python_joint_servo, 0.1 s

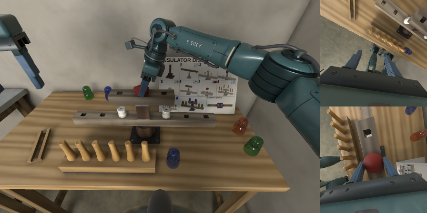R joints 96 4 -85 57 -76 80 -37, 556 66 249, 1 36 -93, 100 -1 1, 53. L joints 127 63 -93 108 116 -113 64, 367 300 381, 0 -1 -100, 25 -97 1, 66. Torso joints 357. Base. Head 0 40. Camera 113 0 534, 77 0 -64, 0 -100 0
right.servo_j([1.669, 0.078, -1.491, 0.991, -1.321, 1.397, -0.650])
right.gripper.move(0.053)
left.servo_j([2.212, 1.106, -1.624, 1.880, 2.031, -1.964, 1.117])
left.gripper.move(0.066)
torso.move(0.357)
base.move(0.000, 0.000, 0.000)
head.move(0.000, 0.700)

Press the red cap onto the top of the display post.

right.servo_j([1.638, 0.076, -1.507, 0.987, -1.333, 1.379, -0.659])
right.gripper.move(0.043)
left.servo_j([2.208, 1.101, -1.626, 1.870, 2.028, -1.964, 1.111])
torso.move(0.356)
head.move(0.003, 0.702)
